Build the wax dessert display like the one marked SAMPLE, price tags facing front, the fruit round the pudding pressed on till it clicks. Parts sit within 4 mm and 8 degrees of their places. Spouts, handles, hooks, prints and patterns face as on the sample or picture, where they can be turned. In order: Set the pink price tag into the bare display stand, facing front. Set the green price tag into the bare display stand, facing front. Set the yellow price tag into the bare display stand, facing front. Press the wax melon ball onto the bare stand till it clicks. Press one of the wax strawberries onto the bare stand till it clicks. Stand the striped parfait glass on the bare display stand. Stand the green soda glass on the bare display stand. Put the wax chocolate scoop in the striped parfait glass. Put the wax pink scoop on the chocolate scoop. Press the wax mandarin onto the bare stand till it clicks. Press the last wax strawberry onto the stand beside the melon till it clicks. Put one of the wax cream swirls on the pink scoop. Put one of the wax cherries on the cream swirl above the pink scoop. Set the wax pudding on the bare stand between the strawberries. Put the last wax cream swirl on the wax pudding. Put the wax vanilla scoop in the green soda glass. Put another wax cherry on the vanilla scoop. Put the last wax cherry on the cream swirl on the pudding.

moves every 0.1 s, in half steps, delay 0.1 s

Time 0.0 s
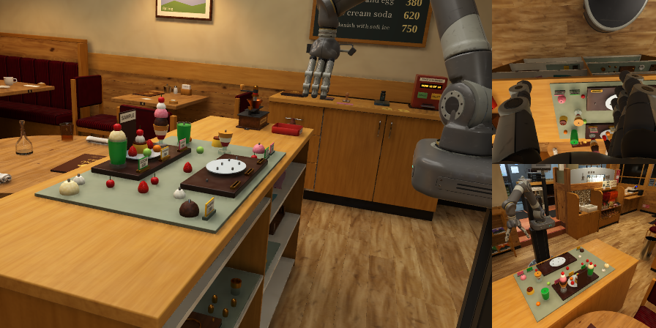C516 R568532619500600500462500407152t500408676i530590678m500590678r470590678e619438538

hold
B504500498
B515500494
B529500487
B541499481
B550499477
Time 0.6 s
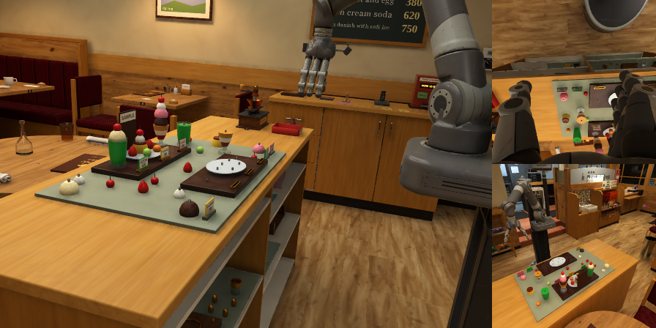C516 R563532624500600500460500408152t500408676i530590678m500590678r470590678e614438541

B556499476
R500500500 B558499475
B556499475
B550499478
B541499482
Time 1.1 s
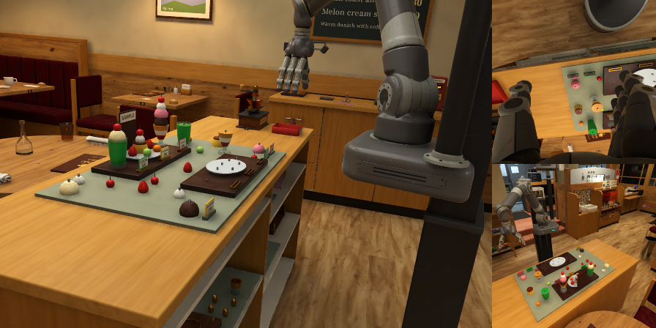C516 R548533645500600500451500413152t500408676i530590678m500590678r470590678e591438557

R501498498 B529499487
B515500493
hold
hold
hold
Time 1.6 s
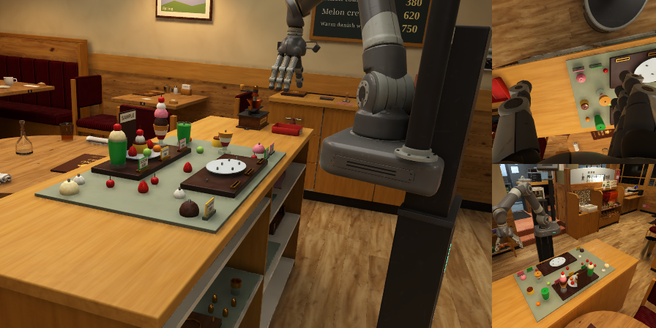C516 R544532652500600500448500414152t500408676i530590678m500590678r470590678e582438565

hold
hold
Ri500506497r500506497
Ri500517492r500517492
Ri500522488r500522488
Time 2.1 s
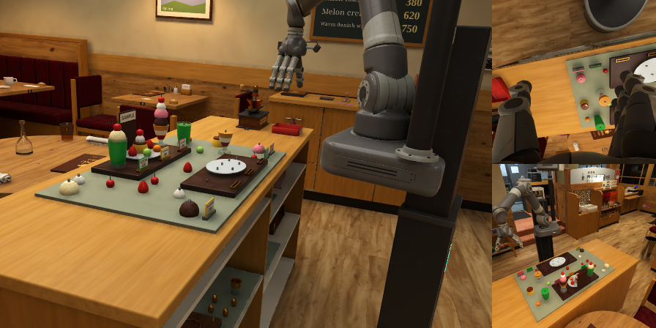C516 R544532652500600500449500414152t500408676i530593677m500590678r470593677e582438564

Ri500522487r500522487
Ri500517488r500517488
Ri500513490r500513490
hold
hold
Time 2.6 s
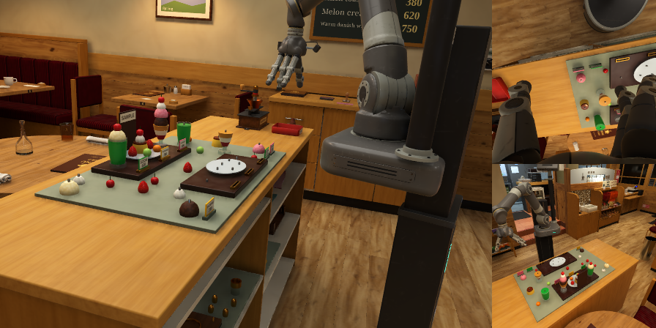C516 R544532652500600500449500414152t500407676i530621660m500590678r470621660e582438564

R500492500500504500500t500504500m500496500
R497486500500510500500t500512500m500488500
R493496500499524502500
R487514501496538502500t500510499m500490499
R484536501496550502500t500508499m500490499
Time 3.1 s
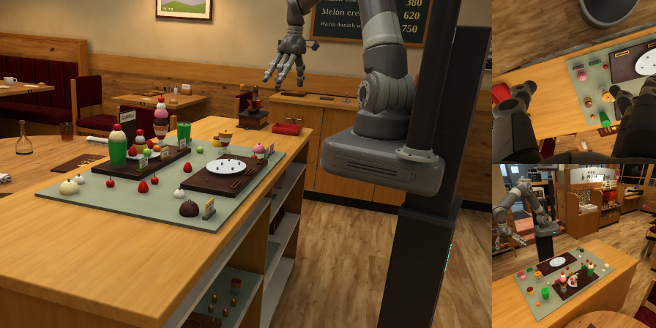C516 R543531652499600499437499422137t500418676i530624658m500578679r470624658e581438564

R482556502498560503500t500507500m500489500
R482568502499564504500t500507500m500488500
R480576501498564506500t500507500m500487500
R480582501498564506500t500507500m500488500
R483588500499562504500t500508500m500488500
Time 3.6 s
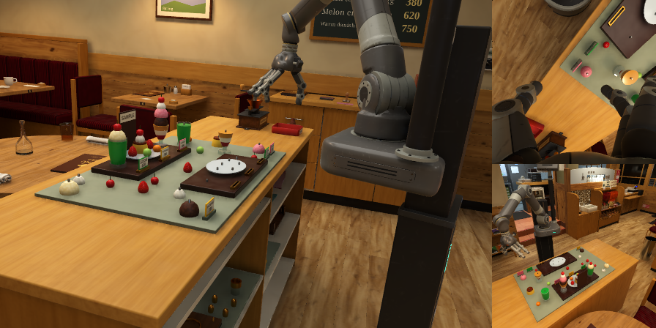C516 R538549653495600498404494471108t500429676i530624658m500560678r470624658e577442569

R484594498501560506500t500508499m500488500
R484596498501556506500t500509500m500488500
R487594501502546504500t500510500m500488500
R488588499502534504500t500510500m500488500
R494568498503522502500t500510500m500488500
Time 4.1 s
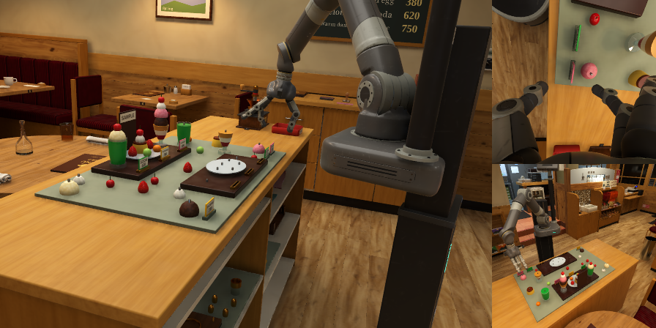C516 R533575653491600501403491523079t500441676i530624658m500543678r470624658e571448577

R498544499502510501500t500509500m500488500
R500522500502502501500t500511500m500488500
Rt500512500m500488500
R500500500t500512500m500489500
Rt500512500m500495500
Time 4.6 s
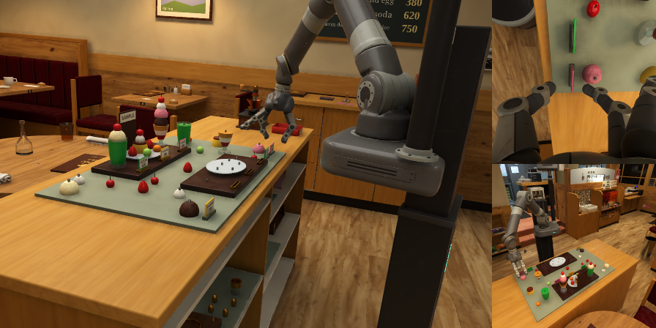C516 R533584653490599503405490530046t500456676i530624658m500524678r470624658e568452580

Rt500512500m500496500
Rt500513500
Rt500513500
Rt500506500m500499500
Rt500508497i500499500m500487495r500499500
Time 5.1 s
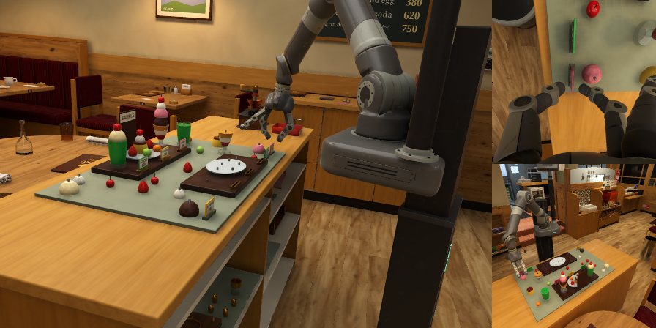C516 R533584653490599503405490530023t500473676i530624658m500519678r470624658e568452580

Rt500504500i500501499m500499500r500501499
R500502500t500507498i500501499m500492497r500501499
R500514497t500501501i500504496m500506502r500504496
R496526495t500501501i500504496r500504496
R498534496t500500501i500505496r500505496
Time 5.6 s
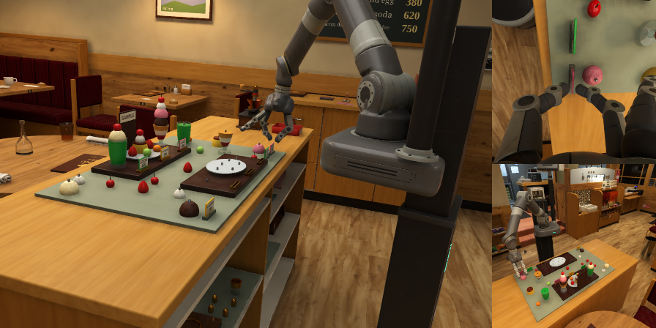C516 R533586653490599503405490530012t500479675i530621660m500514677r470621660e568453581

R500536497t500503500i500504497m500498501r500504497
R500526500t500505500
R500510500t500505500m500495500
Rt500505500m500495500
Rt500505500m500495500
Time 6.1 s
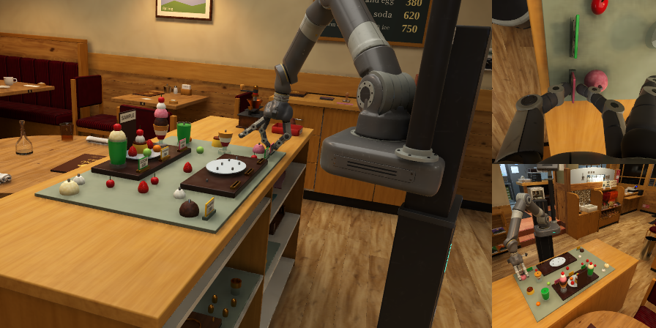C516 R532592652490599503405490530007t500483676i530623658m500514678r470623658e567456584

Rt500505500m500495500
Rt500505500m500495500
Rt500502499i500501499m500496498r500501499
Rt500505497i500498501m500490495r500498501
Rt500508495i500494505m500485492r500494505
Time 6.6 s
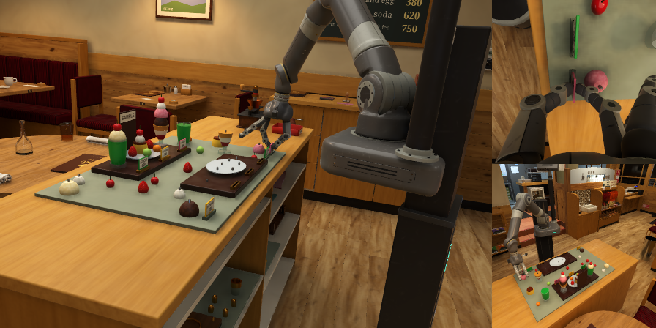C516 R532592652490599503405490530000t500487676i530623659m500510679r470623659e567456584

Ri500492507r500492507
Rt500509497i500493505m500486494r500493505
Rt500509497i500495504r500495504
Ri500495503r500495503
R500490500i500494504r500494504
R498478499
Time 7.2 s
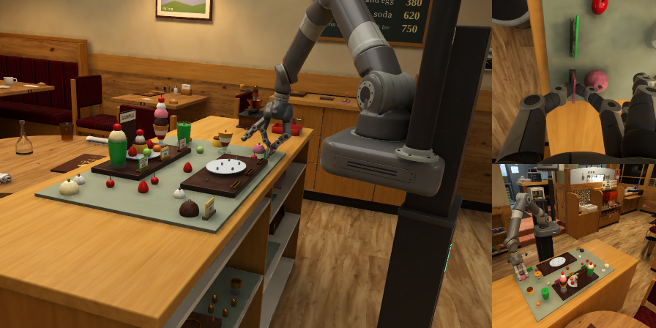C516 R532592652490599503405490530000t500487675i530609669m500509678r470609669e567456584

R498464496i500495503r500495503
R496454488
R490444461503500500500
R480438432504500498500i500498501r500498501
R469448405507500497500
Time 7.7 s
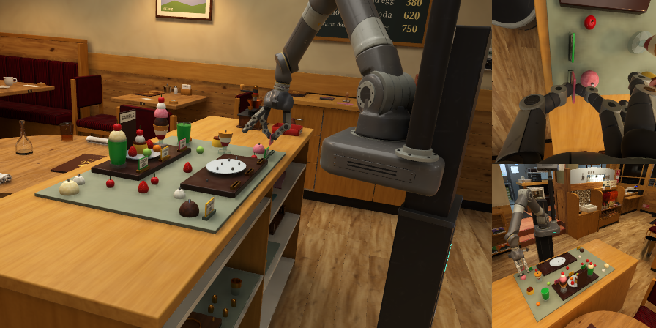C516 R531580646490599505405489529000t500487675i530603673m500509678r470603673e568449576

R465466390508500496500
R465484383508500496500i500498501r500498501
R464498381507500497500
R468516392504500498500
R473528413504500498500i500498501r500498501
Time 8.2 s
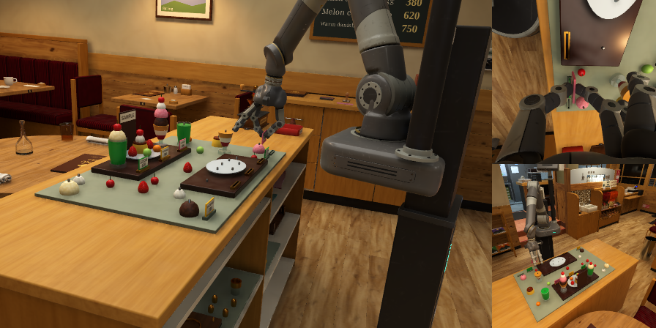C516 R521574615492599513405489529000t500487675i530601674m500509678r470601674e567435552

R481534443504500498500
R490532469
R496520488
R500508497
hold
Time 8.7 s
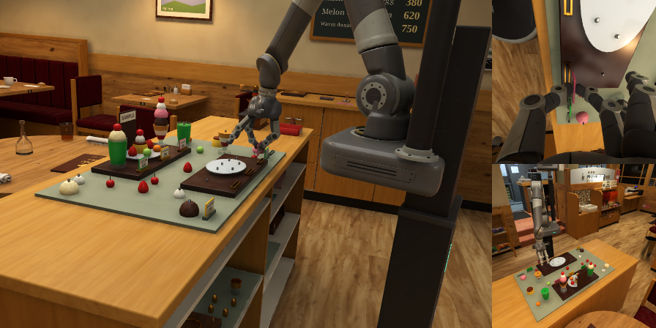C516 R517581604494599515405490529000t500487675i530600675m500509678r470600675e562435548

hold
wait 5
R501500498
R505502496
R509504494502498501500
R510504492
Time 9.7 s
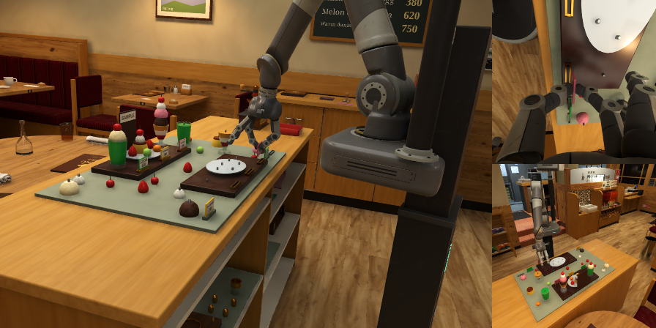C516 R518582603494599515405490528000t500487675i530600675m500509678r470600675e562435548

R507502493
R505504496
R502508497
R501510498
R498508499
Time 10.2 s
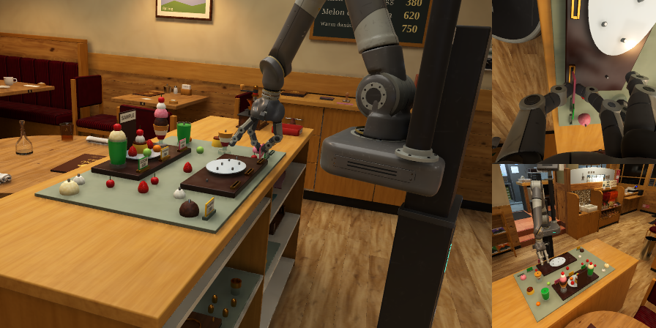C516 R520583602493599515405489528000t500487675i530600675m500509678r470600675e563435547

R498508499
R500508497
R500508497499500502500
R500506497
R500506500494500501500
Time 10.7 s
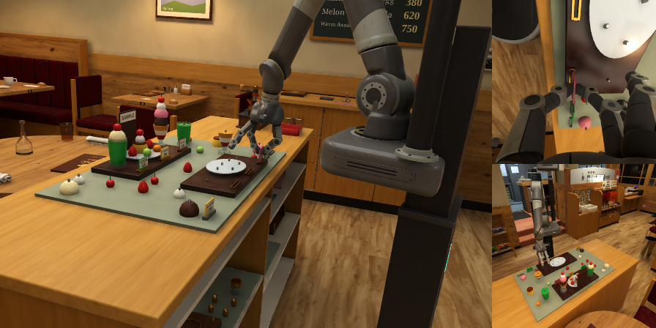C516 R519585601493599515405489528000t500487675i530600675m500509678r470600675e561436549

R500506500492500501500
R502506504490500503500
R502506504489500505500
R501506506489500505500
R501506506492500504500
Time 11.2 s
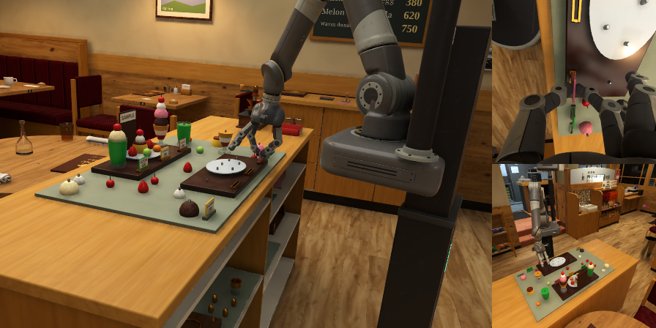C516 R520587602490599508405489528000t500487675i530600675m500509678r470600675e564437554

R500504503496500502500
hold
hold
Rt500505498i500499500m500491497r500499500
R500498500t500501500i500499500m500498500r500499500
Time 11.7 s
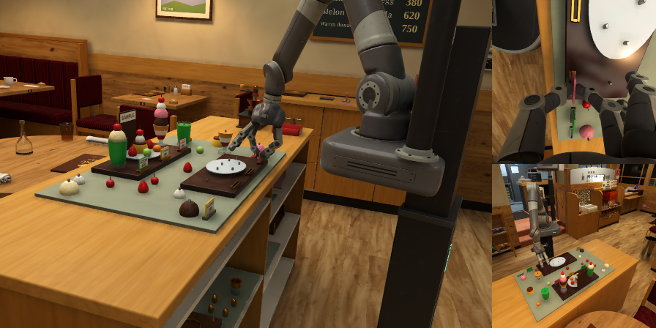C516 R520588602489599504405488529000t500487675i530599675m500509678r470599675e565438557

Rt500499500i500501500m500501500r500501500
Rt500497500i500501500m500502500r500501500
Rt500496499m500503499
R500498500t500494499i500504498m500507499r500504498
R502490501t500495500i500513492r500513492
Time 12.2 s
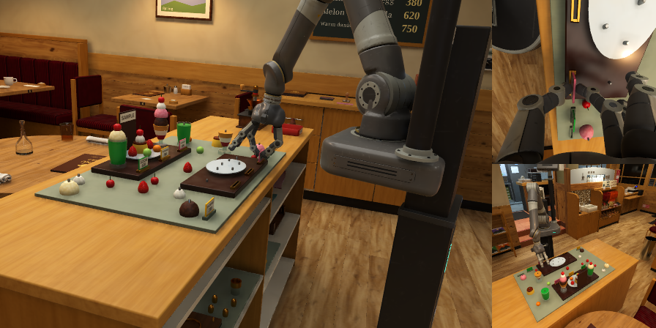C516 R520588602489599504405488529005t500484675i530600675m500513678r470600675e565438557

R503478507i500514491m500505500r500514491
R506466523i500512492r500512492
R509460546498500499500i500511491r500511491
R514464574i500509492r500509492
R519476594i500505496r500505496
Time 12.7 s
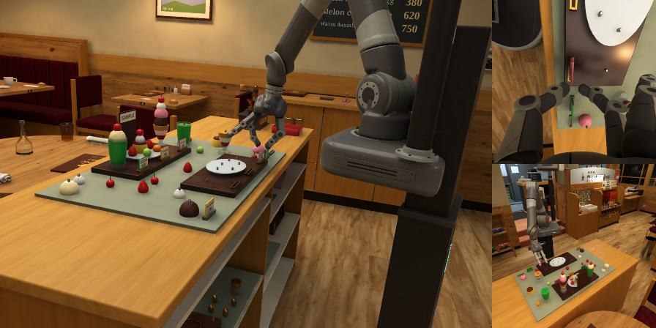C516 R521580610489599504405488529015t500480675i530617663m500518678r470617663e568436556

R521494595i500503497r500503497
R518510581i500504497r500504497
R512520555i500505496r500505496
R505522531501500498500i500509492r500509492
R501516513i500505496r500505496
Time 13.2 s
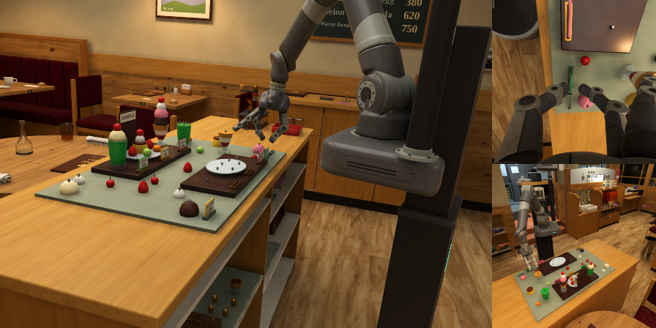C516 R526581631489599503405489529015t500480675i530621661m500518678r470621661e569442567

R500506503i500502498r500502498
hold
Ri500501499r500501499
Ri500503497r500503497
hold
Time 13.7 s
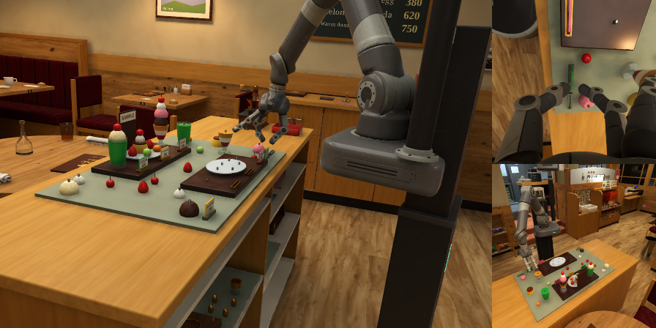C516 R526582632490599503405489529015t500480675i530622659m500518678r470622659e568444569

hold
R500506500
R500516500500502500500
R500530500497502500500r500504496
R500538500i500504496
R500536500
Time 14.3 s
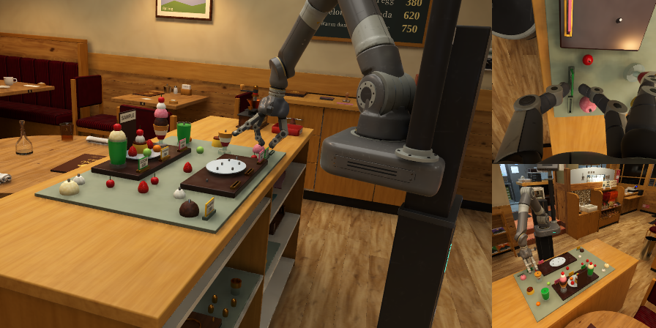C516 R526587632490599502405490530015t500480675i530622659m500518678r470622659e567445571

R498526499t500503500i500503498m500497500r500502498
R498514499t500504500m500496500
R500506500m500496500
Rt500504500m500496500r500503497
Rt500504500m500496500
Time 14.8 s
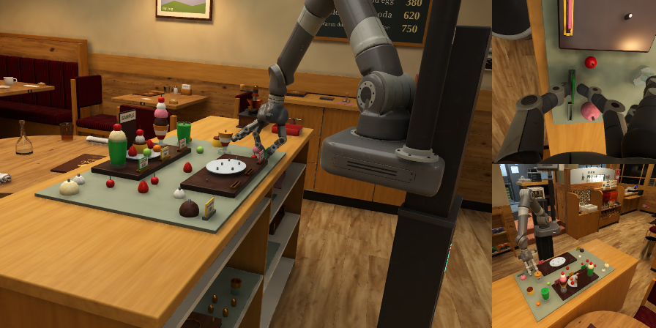C516 R526592632490599502405490530008t500483675i530624657m500515678r470621660e566448575

Rt500504500m500496500
Rt500504500m500496500
Rt500501500m500495500
Rt500502499i500499501m500496498
Rt500506497i500494505m500491495r500500499
